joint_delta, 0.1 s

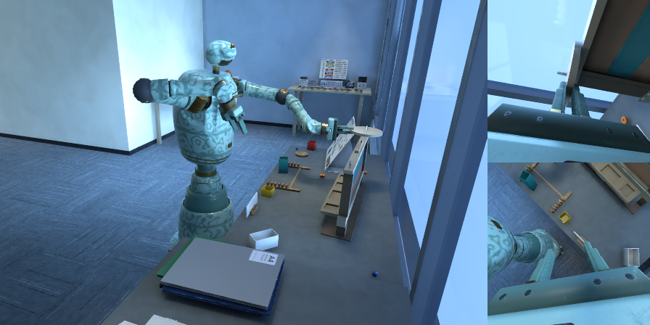R joints 58 111 -38 135 144 -77 -7, 326 -332 382, 25 40 -88, 84 -54 -1, 56. L joints 92 12 -117 61 13 -71 50, 779 141 308, 99 15 0, -1 2 -100, 11. Torso joints 318. Base. Camera 786 -1632 744, -30 89 -35, 95 33 2

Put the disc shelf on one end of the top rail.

R500501500501500500500500 L491498500493485495516489 B500500500
